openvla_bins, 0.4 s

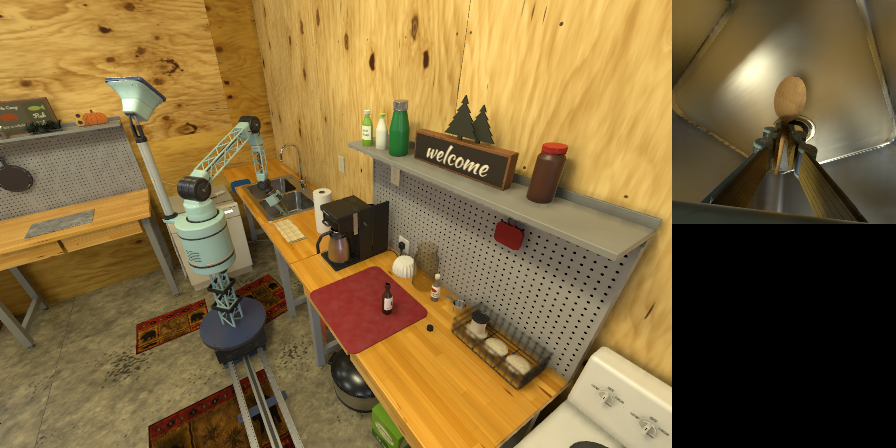R -392 -51 2541, 53 79 31, 26 -50 82, 9. Base. Camera 2033, -6 -86 -51

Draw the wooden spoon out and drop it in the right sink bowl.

128 131 130 128 128 128 0 128 128 128
